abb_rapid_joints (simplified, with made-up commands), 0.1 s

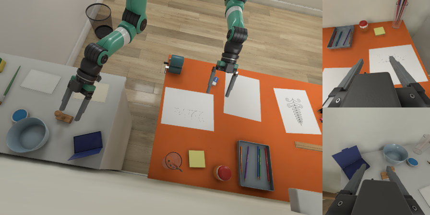R joints 21 6 97 -2 -47 3, 466 -386 111, 76 -33 -56, -39 -92 1, 62. L joints 0 -40 136 0 -51 0, 243 200 94, 71 0 -70, 0 -100 0, 80. Torso joints 410. Camera 625 -74 704, -39 4 -92, -15 98 11
T_ROB_R: MoveAbsJ [20.9,5.9,96.7,-2.5,-46.7,2.5], v10, fine, tool0;
T_ROB_R: g_MoveTo 62.5;
T_ROB_L: MoveAbsJ [0.0,-39.7,136.0,-0.1,-50.7,0.1], v10, fine, tool0;
T_ROB_L: g_MoveTo 80.0;
Set_torso [410.1];

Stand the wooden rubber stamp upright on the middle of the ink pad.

T_ROB_R: MoveAbsJ [22.6,1.1,99.6,-12.7,-45.2,14.9], v500, fine, tool0;
T_ROB_L: MoveAbsJ [0.0,-39.7,136.0,-0.1,-50.6,0.1], v10, fine, tool0;
